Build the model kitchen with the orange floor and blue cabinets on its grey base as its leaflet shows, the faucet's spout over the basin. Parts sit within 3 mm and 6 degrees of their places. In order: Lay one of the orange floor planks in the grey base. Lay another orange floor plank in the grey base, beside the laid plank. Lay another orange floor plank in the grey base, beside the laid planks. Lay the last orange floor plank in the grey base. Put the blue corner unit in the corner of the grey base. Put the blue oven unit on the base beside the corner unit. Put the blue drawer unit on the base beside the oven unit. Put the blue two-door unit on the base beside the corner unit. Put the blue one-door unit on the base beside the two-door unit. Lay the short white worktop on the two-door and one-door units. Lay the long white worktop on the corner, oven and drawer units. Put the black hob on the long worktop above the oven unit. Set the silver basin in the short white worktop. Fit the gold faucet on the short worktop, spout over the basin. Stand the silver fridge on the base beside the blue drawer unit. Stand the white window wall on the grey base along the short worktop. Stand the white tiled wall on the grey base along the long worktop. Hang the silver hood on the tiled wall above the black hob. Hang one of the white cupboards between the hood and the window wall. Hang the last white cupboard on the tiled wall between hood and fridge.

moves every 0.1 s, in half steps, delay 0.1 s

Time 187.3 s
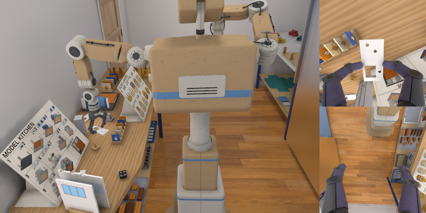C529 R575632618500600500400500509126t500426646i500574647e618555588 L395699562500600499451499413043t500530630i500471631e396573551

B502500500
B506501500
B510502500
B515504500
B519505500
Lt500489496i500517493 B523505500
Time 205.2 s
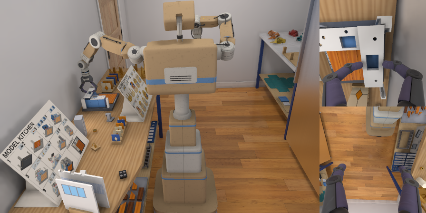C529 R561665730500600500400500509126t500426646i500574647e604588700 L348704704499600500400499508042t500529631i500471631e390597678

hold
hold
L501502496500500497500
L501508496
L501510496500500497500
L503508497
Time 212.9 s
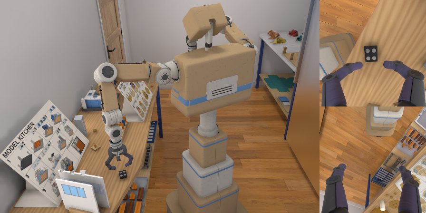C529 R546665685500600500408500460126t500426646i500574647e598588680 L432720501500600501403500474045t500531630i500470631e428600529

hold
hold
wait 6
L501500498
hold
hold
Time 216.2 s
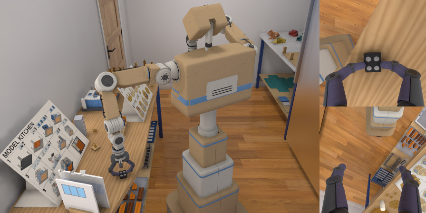C529 R546665686500600500408500460126t500426646i500574647e598588680 L433729501500600500403500475032t500524630i500476630e426611528

Li500509497
Lt500493497i500510496
L504496498
L504486498
L501474498
L498458499
L494444498
L481424495500504500500
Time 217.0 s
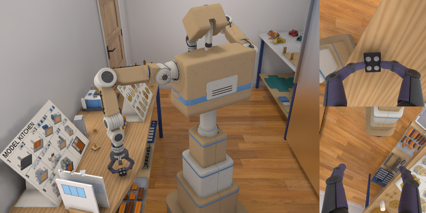C529 R546665686500600500408500460126t500426646i500574647e598588680 L432723501500600500403500475032t500524630i500476630e427606528

L469410491500508500500
L462410490501518498500
L459416490501526498500
L465436492503522500500
L477456494503514500500
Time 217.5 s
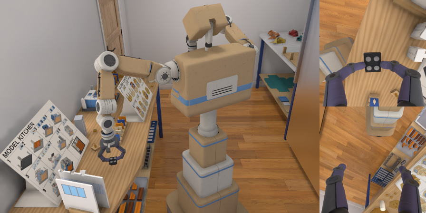C529 R546665686500600500408500460126t500426646i500574647e598588680 L423702499500600499401500488032t500524630i500476630e430589533

L493478497
L500490497500502500500
hold
hold
hold
B502500499
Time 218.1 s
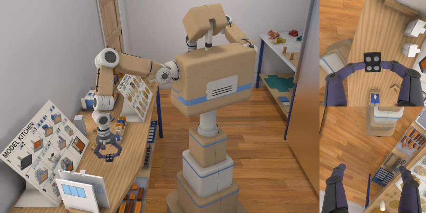C529 R546665686500600500408500460126t500426646i500574647e598588680 L421698498500600500400500492032t500524630i500476630e431585534

B506500497
B510501494
B515501492
B519501490
B523501488
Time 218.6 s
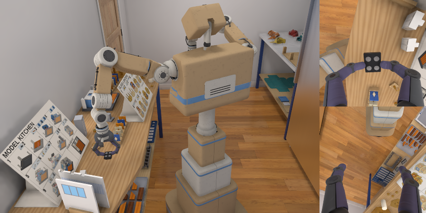C529 R546665690500600500408500462126t500426646i500574647e598588682 L417698505500600500400500494032t500524630i500476630e429585540

B527501485
B532501483
B535501481
B538501480
B541501478
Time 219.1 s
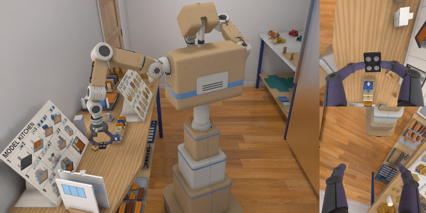C529 R545665705500600500405500467126t500426646i500574647e597588693 L406698527500600500400500500032t500524630i500476630e420585560

B545502476
B547502475
Lt500492496i500510497 B548501474
B549501473
B551502472
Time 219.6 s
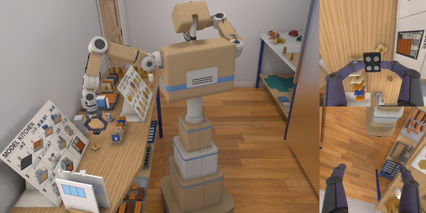C529 R546665727500600500403500476126t500426646i500574647e597588711 L392698563501600500400501509032t500524630i500476631e410585593

B553502472
B553501472
B553501471
B554502470
B552502472
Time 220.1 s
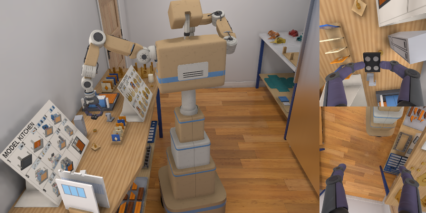C529 R550665750500600500401500485126t500426646i500574647e599588731 L381698601501600500402500518031t500523629i500475631e400585633

B553501472
B551501473
B550502473
B548502474
B546501475
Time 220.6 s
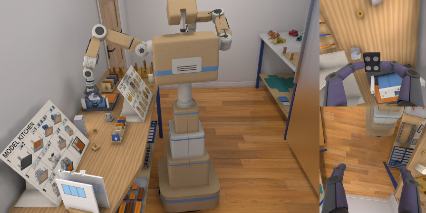C529 R557665777500600500400500496126t500426646i500574647e603588750 L372698647500600500404500529031t500523629i500475631e395585673

B542501477
B539501479
B536502481
B534502482
B529501484
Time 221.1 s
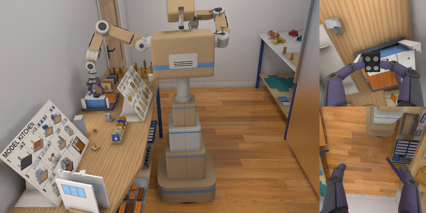C529 R563665795500600500400500504126t500426646i500574647e608588766 L369698680500600500407500536031t500523629i500475631e394585706

B526501486
Lt500494498i500512495 B522501488
B517501491
B513500493
B509500496
